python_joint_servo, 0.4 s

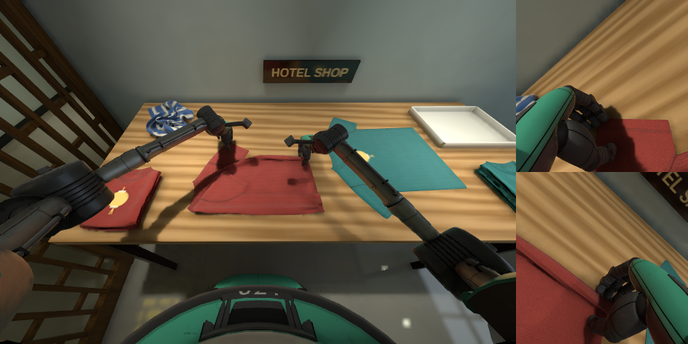R joints 32 32 -36 98 20 -70 36, 555 -172 822, 0 1 -100, 100 1 0, 32, tips 15 23 124, 21 71 125, 4 70 125, -12 71 122, -28 72 109. L joints 61 28 -68 74 33 -60 51, 634 121 822, 0 0 -100, -100 -1 0, 32, tips 14 -23 124, 21 -70 125, 4 -70 125, -12 -70 122, -28 -73 109. Torso joints 276. Base. Head 0 48. Camera 117 0 1322, 60 0 -80, 0 -100 0
right.servo_j([0.552, 0.553, -0.621, 1.709, 0.347, -1.229, 0.634])
right.gripper.move(0.032)
right.move_thumb(0.015, 0.023, 0.124)
right.move_index(0.021, 0.071, 0.125)
right.move_middle(0.004, 0.070, 0.125)
right.move_ring(-0.012, 0.071, 0.122)
right.move_little(-0.028, 0.072, 0.109)
left.servo_j([1.072, 0.484, -1.192, 1.292, 0.570, -1.040, 0.884])
left.gripper.move(0.032)
left.move_thumb(0.014, -0.023, 0.124)
left.move_index(0.021, -0.070, 0.125)
left.move_middle(0.004, -0.070, 0.125)
left.move_ring(-0.012, -0.070, 0.122)
left.move_little(-0.028, -0.073, 0.109)
torso.move(0.276)
base.move(0.000, 0.000, 0.000)
head.move(0.001, 0.839)

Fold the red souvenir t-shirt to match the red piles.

right.servo_j([0.547, 0.550, -0.623, 1.699, 0.341, -1.216, 0.635])
left.servo_j([1.067, 0.480, -1.194, 1.282, 0.564, -1.030, 0.885])
left.move_thumb(0.015, -0.024, 0.124)
left.move_middle(0.004, -0.069, 0.125)
left.move_little(-0.028, -0.072, 0.109)
